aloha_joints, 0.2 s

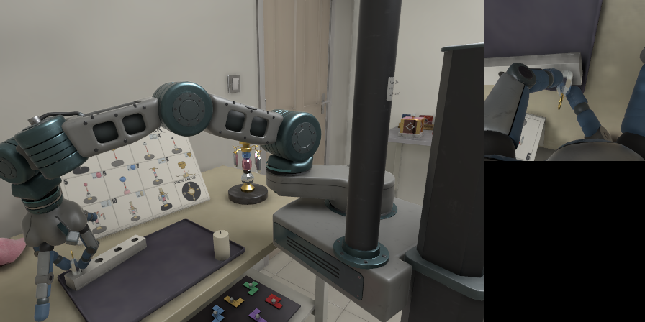R joints -42 -45 64 47 45 70 -17, 327 587 59, 23 -12 -96, 48 88 0, 13, tips 0 -16 158, 124 0 138, 0 16 159, -124 0 138. Torso joints 578. Base. Camera -323 558 421, 82 -51 -28, -54 -84 -4
[-0.728, -0.785, 1.116, 0.819, 0.778, 1.223, -0.296, 0.08, 0.000, -0.016, 0.158, 0.124, 0.000, 0.138, 0.000, 0.016, 0.159, -0.124, 0.000, 0.138, 0.578, 0.000, 0.000, 0.000]

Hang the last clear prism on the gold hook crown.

[-0.726, -0.787, 1.116, 0.819, 0.778, 1.223, -0.295, 0.00, 0.000, -0.015, 0.157, 0.121, 0.000, 0.141, 0.000, 0.012, 0.156, -0.119, 0.000, 0.143, 0.578, 0.000, 0.000, 0.000]
